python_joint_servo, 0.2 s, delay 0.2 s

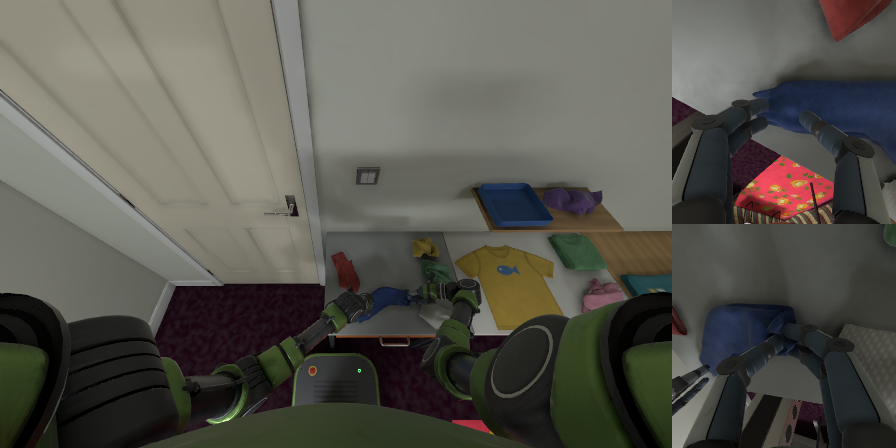R joints 42 5 63 53 -102 56, 394 -326 828, 9 36 -93, -22 -90 -37, 0, tips 0 -5 145, 12 7 146, -12 7 147. L joints -50 -4 82 8 -38 168, 335 -99 834, 0 0 -100, 53 -85 0, 34, tips 0 26 146, 12 -25 147, -12 -25 147. Torso joints 802. Base. Head 0 55. Camera 105 -2 1798, 57 0 -82, 0 -100 0
right.servo_j([0.732, 0.088, 1.095, 0.916, -1.781, 0.980])
right.gripper.move(0.000)
right.move_thumb(0.000, -0.005, 0.145)
right.move_index(0.012, 0.007, 0.146)
right.move_middle(-0.012, 0.007, 0.147)
left.servo_j([-0.879, -0.069, 1.424, 0.134, -0.667, 2.932])
left.gripper.move(0.034)
left.move_thumb(0.000, 0.026, 0.146)
left.move_index(0.012, -0.025, 0.147)
left.move_middle(-0.012, -0.025, 0.147)
torso.move(0.802)
base.move(0.000, 0.000, 0.000)
head.move(-0.001, 0.959)

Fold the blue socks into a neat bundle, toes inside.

right.servo_j([0.735, 0.095, 1.079, 0.920, -1.784, 0.976])
right.move_thumb(0.000, 0.026, 0.125)
right.move_index(0.012, -0.016, 0.134)
right.move_middle(-0.012, -0.019, 0.132)
left.servo_j([-0.876, -0.053, 1.384, 0.150, -0.641, 2.913])
left.move_thumb(0.000, 0.027, 0.145)
left.move_index(0.012, -0.025, 0.146)
left.move_middle(-0.012, -0.026, 0.147)
